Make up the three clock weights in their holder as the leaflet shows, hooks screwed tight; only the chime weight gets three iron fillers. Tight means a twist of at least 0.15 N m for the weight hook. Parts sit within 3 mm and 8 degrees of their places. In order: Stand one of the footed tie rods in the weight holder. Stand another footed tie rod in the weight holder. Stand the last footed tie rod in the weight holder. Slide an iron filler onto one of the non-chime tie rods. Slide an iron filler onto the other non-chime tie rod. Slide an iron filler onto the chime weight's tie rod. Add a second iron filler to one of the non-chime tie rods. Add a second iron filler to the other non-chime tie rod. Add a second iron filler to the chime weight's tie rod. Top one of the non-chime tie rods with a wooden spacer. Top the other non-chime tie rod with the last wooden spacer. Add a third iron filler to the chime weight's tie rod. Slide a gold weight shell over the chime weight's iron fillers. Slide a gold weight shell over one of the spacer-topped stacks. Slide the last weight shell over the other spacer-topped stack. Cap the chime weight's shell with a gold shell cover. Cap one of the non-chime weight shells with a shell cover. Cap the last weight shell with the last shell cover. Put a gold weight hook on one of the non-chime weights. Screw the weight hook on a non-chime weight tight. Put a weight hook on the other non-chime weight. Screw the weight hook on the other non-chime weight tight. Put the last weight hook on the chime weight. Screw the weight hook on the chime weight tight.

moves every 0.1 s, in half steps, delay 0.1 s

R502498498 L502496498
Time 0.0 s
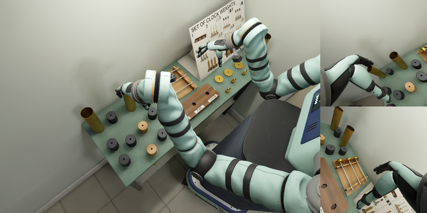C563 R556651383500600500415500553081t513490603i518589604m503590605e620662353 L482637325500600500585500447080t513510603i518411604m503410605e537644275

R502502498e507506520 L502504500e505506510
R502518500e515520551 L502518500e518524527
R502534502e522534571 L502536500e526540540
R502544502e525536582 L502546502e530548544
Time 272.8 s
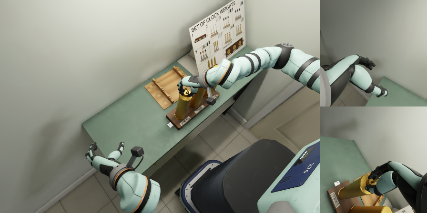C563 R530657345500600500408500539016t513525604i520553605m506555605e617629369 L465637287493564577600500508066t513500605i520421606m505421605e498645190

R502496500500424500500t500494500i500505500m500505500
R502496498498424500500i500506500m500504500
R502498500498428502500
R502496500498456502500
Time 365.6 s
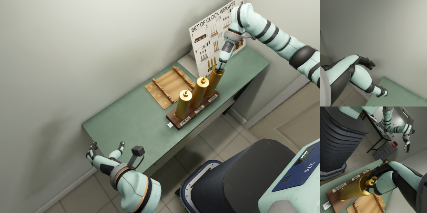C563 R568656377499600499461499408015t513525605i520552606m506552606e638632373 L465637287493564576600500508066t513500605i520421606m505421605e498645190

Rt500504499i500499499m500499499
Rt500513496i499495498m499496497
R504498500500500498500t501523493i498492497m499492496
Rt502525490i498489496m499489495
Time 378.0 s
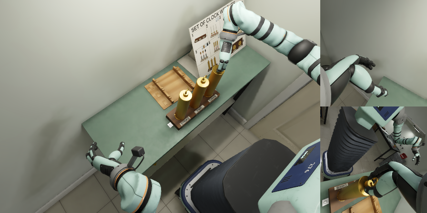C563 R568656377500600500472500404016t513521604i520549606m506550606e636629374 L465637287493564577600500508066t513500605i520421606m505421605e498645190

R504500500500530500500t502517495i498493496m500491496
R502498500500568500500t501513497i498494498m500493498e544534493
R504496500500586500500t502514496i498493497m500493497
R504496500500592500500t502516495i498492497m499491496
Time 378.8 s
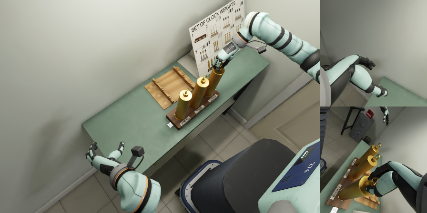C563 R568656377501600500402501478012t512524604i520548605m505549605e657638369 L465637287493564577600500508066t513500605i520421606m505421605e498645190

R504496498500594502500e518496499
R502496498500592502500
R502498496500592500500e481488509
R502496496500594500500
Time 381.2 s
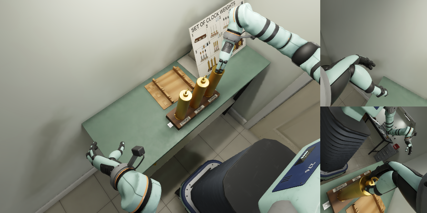C563 R568656377500600499466499406018t513523605i520554606m505553606e637629374 L465637287493564576600500508066t513500605i520421606m505421605e498645190

R502496498i500494500m500494500
Ri500494500m500499500
Rt501509498i499497499m500497498
Rt502519494i499495497m499493496
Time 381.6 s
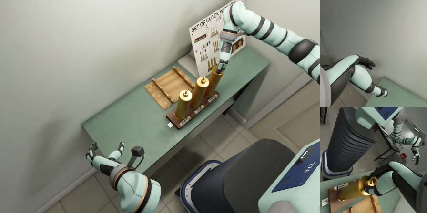C563 R568656377500600500471500404015t512522605i520549606m506550606e637628374 L465637287493564577600500508066t513500605i520421606m505421605e498645190

Rt502523492i498493496m499490495
R504498502t502518494m499492496
Rm500491496
Rt501517495i498491497m500490496
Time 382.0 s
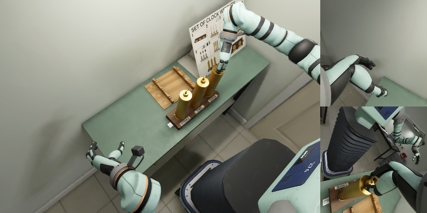C563 R568656377500600500471500404011t513526604i520549605m505550605e637628374 L465637287493564576600500508066t513500605i520421606m505421605e498645190

Rt501519493i498490496m500489495
Rt501520493
R504496500500512500500t500516495i499491497m500490496
R504496500500548498500t500518494m500489495e530526494
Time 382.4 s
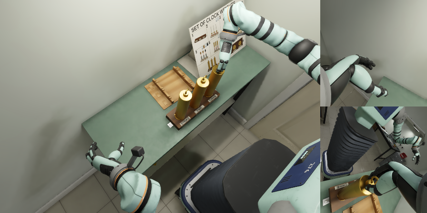C563 R568656377500600500470500405011t513526604i520549605m505550605e637628374 L465637287493564576600500508066t513500605i520421606m505421605e498645190

R504498500500578500500t501520492i498490496m499488494
R504498500500590500500t503523491i497489496m499487493
R504496500500594500500
R504496500502594502500m499486493e559520487
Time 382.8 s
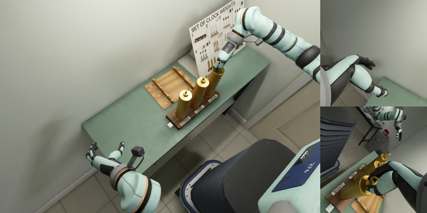C563 R568656377501600500417501445011t511526604i520548605m506551605e651635371 L465637287493564577600500508066t513500605i520421606m505421605e498645190

R504496500502594502500
R504496500500594500500e539504492
R504496500500594500500
R502496500500594502500
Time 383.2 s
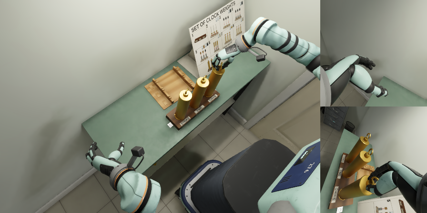C563 R568656377501600500400501505011t511526604i520548605m504550605e658637370 L465637287493564577600500508066t513500605i520421606m505421605e498645190

R502498498500594502500e490492505
R504496500500592500500
R504496500500592500500
R504496498502594500500e439480515
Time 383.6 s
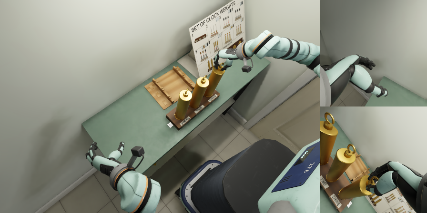C563 R568656377500600499428501569011t512526604i520548605m504550605e657634371 L465637287493564576600500508066t513500605i520421606m505421605e498645190

R502496498502582500500t503515495i499493497m500491496
R502496498502544500500t500504499i500498499m500498499
R504496498500500498500t500499500i500501500m500501500
R506496498498454498500t500498500i499501500m500502500
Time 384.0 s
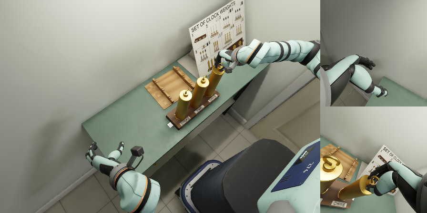C563 R568656377500600500463500593013t512525604i521550605m504551605e647630374 L465637287493564576600500508066t513500605i520421606m505421605e498645190

R506498498500420500500t500498500i499501500m500502500
R504498498500408502500t500497500i499501500m500503500
R502498500500406502500t500494500i500507499m500507500e545518485
R502498500500406502500t500496500i500507499m501506500
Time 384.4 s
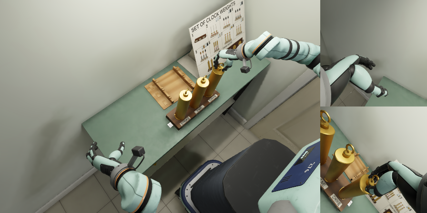C563 R568656377501600499414501552021t512522604i520555606m504555606e658635371 L465637287493564576600500508066t513500605i520421606m505421605e498645190

R502496500500406502500t501497500i500506499e510510493
R500496500500406502500i500502500
R500496500500406502500t501500500i500499500e474504505
R500496500500408502500
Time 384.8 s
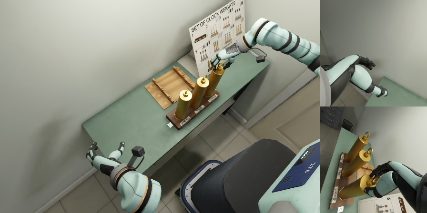C563 R568656377501600500400501491028t512519604i520560605m505559606e659636370 L465637287493564576600500508066t513500605i520421606m505421605e498645190

R502498498500408500500t500504500i500498500m501495499
R502496498500406500500i500496500
R500496498500406500500t500504500m501495500e429478512
R500496498500408500500t500503500i500496500m500496500
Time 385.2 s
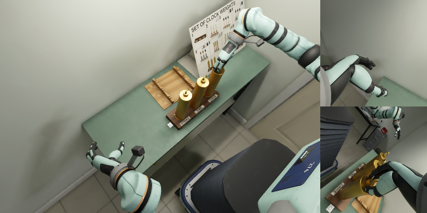C563 R568656377500600500432500427021t513522604i520557605m505555605e649634372 L465637287493564576600500508066t513500605i520421606m505421605e498645190

R502496500500420500500t500503500i500496500m500496500
R502496500502456498500t500503500i500496500m500499500
R502496498502488498500t500498500i500496500
Ri500496500
